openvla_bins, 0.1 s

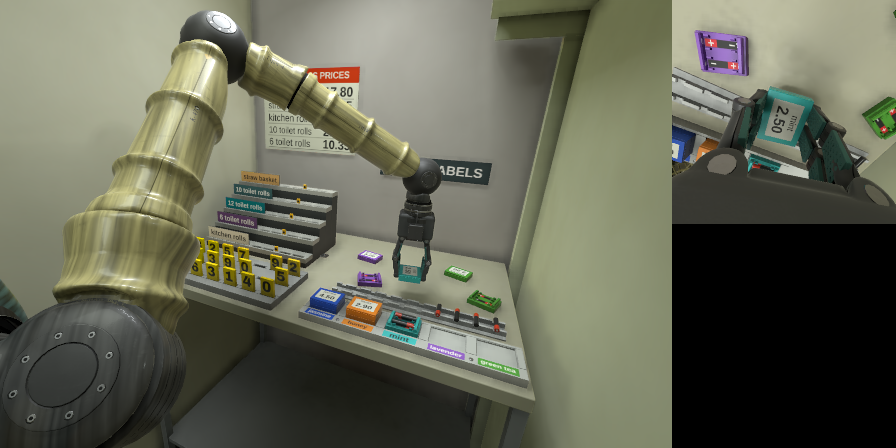R 186 113 766, -4 95 30, 97 11 -22, 51. Camera 1249, 4 -95 -30

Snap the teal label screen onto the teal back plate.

126 130 122 128 114 124 94
